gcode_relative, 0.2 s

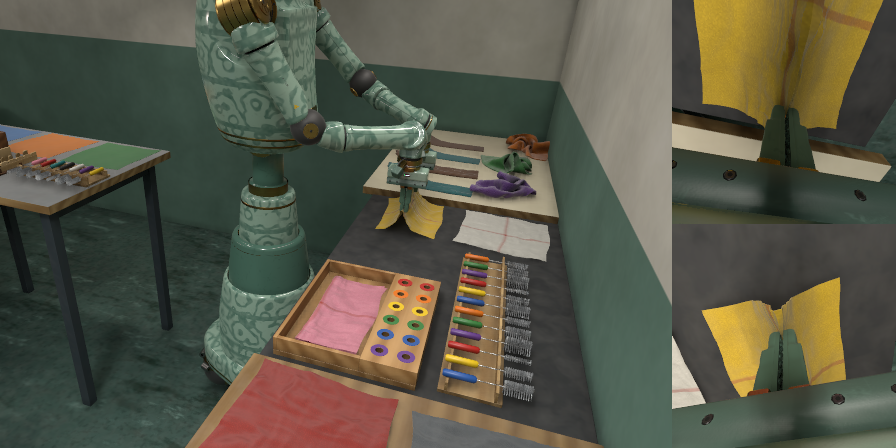R 440 -68 72, 0 0 -100, -100 8 0, 2. L 454 112 68, 0 0 -100, -100 8 0, 2. Base. Camera 512 -1419 646, -18 88 -43, 97 22 5

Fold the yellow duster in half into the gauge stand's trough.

T1 G91 G1 X0.3 Y0.0 Z21.8 A0.0 B0.0 C0.0 S0.7
T2 G91 G1 X0.1 Y-0.1 Z21.5 A0.0 B0.0 C0.0 S1.2
